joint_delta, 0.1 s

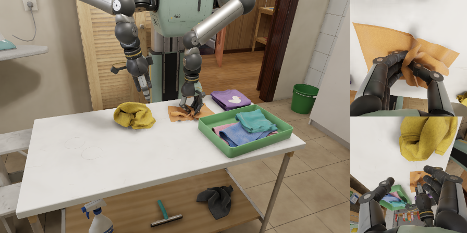R joints 119 65 -124 108 -69 20 -38, 483 -335 960, -1 26 -97, -99 16 5, 64, tips 0 -42 145, 23 40 146, 0 40 146, -23 40 146. L joints 95 -15 -120 78 -62 11 -85, 457 -121 818, 0 3 -100, 2 -100 -3, 0, tips 0 6 142, 23 -7 144, 0 -12 146, -23 -8 144. Torso joints 730. Base. Camera 1327 -592 1374, -78 36 -51, 40 92 3

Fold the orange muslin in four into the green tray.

R500500500501500500500501t500499500i500500500m500500500r500500500 L506503505505497503501499t500495498i500500499m500506498r500502499 B500500500
